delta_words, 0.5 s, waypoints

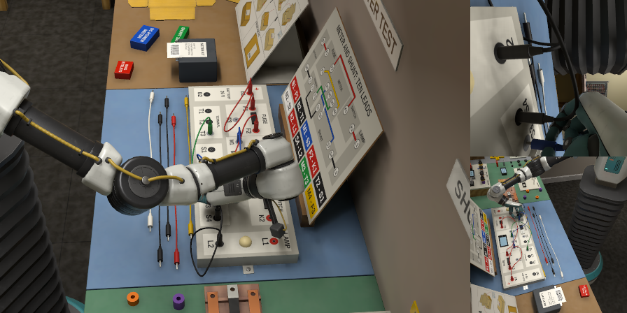R -11 1073 984, -23 72 65, -96 -7 -26, 0, tips 16 35 106, 18 56 109, 6 45 63, -10 43 56, -22 42 51. Base. Camera 1131, 2 69 72, 100 -3 0

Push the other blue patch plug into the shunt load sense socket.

R left 1 down 6 near 1 tipaway 1 cw 1 tipleft 3t506530478i507473476m500500500r500499500l500500500 B500500500
